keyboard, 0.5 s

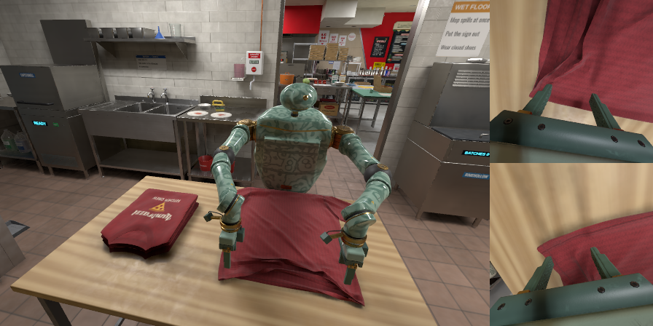R -39 621 549, -1 100 -7, 19 7 98, 71. L 337 623 498, 0 100 -7, 20 6 98, 72. Base. Camera 1467, 1 43 90, 100 -2 0

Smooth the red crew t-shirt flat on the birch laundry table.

R> d96 r2 w24 i1 x46 L> a67 r2 w31 x46
